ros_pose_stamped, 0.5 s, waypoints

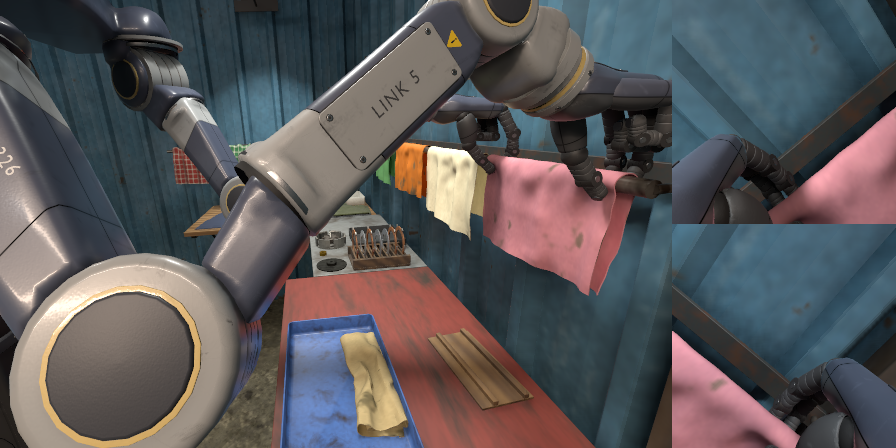R 678 -171 1223, 42 6 -90, 90 12 43, 16, tips 15 31 125, 25 62 126, 6 61 127, -10 43 56, -22 41 51. L 678 30 1223, 42 -6 -90, -90 12 -43, 15, tips 15 -31 125, 25 -62 127, 6 -60 126, -10 -43 56, -22 -41 51. Base. Camera 357 -478 1290, 9 95 -29, 99 -11 -5
right_pose: {position: {x: 0.6779, y: -0.1715, z: 1.2230}, orientation: {x: 0.641, y: 0.736, z: 0.165, w: 0.143}}
right_gripper: {position: 0.0156}
right_thumb: {thumb_x: 0.0154, thumb_y: 0.0309, thumb_z: 0.1247}
right_index: {index_x: 0.0249, index_y: 0.0621, index_z: 0.1264}
right_middle: {middle_x: 0.0058, middle_y: 0.0609, middle_z: 0.1266}
right_ring: {ring_x: -0.0101, ring_y: 0.0429, ring_z: 0.0558}
right_little: {little_x: -0.0219, little_y: 0.0414, little_z: 0.0512}
left_pose: {position: {x: 0.6777, y: 0.0297, z: 1.2230}, orientation: {x: -0.641, y: 0.736, z: -0.165, w: 0.143}}
left_gripper: {position: 0.0152}
left_thumb: {thumb_x: 0.0155, thumb_y: -0.0309, thumb_z: 0.1251}
left_index: {index_x: 0.0245, index_y: -0.0620, index_z: 0.1266}
left_middle: {middle_x: 0.0062, middle_y: -0.0603, middle_z: 0.1265}
left_ring: {ring_x: -0.0100, ring_y: -0.0434, ring_z: 0.0557}
left_little: {little_x: -0.0218, little_y: -0.0414, little_z: 0.0509}
base: {forward: 0.0000, left: 0.0000, turn_left: 0.000}

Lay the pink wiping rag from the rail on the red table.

right_pose: {position: {x: 0.6741, y: -0.1719, z: 1.2291}, orientation: {x: 0.641, y: 0.736, z: 0.165, w: 0.143}}
right_gripper: {position: 0.0007}
right_thumb: {thumb_x: 0.0164, thumb_y: 0.0466, thumb_z: 0.1202}
right_index: {index_x: 0.0227, index_y: 0.0507, index_z: 0.1228}
right_middle: {middle_x: 0.0054, middle_y: 0.0500, middle_z: 0.1220}
right_ring: {ring_x: -0.0098, ring_y: 0.0425, ring_z: 0.0559}
right_little: {little_x: -0.0213, little_y: 0.0406, little_z: 0.0514}
left_pose: {position: {x: 0.6742, y: 0.0292, z: 1.2287}, orientation: {x: -0.640, y: 0.737, z: -0.164, w: 0.143}}
left_gripper: {position: 0.0007}
left_thumb: {thumb_x: 0.0165, thumb_y: -0.0478, thumb_z: 0.1198}
left_index: {index_x: 0.0223, index_y: -0.0496, index_z: 0.1227}
left_middle: {middle_x: 0.0057, middle_y: -0.0504, middle_z: 0.1221}
left_ring: {ring_x: -0.0103, ring_y: -0.0430, ring_z: 0.0558}
left_little: {little_x: -0.0213, little_y: -0.0413, little_z: 0.0512}
